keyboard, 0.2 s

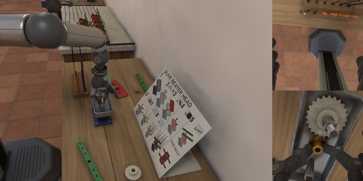R -126 628 771, -1 100 0, 79 1 61, 12, tips 0 -16 145, 23 78 145, 0 14 146, -23 78 145. L -396 387 1060, 0 100 0, 30 0 -95, 126, tips 0 76 145, 23 -74 147, 0 -74 147, -23 -74 147. Base. Camera 746, 4 59 81, 100 -8 0

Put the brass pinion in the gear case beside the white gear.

R> f5 x12
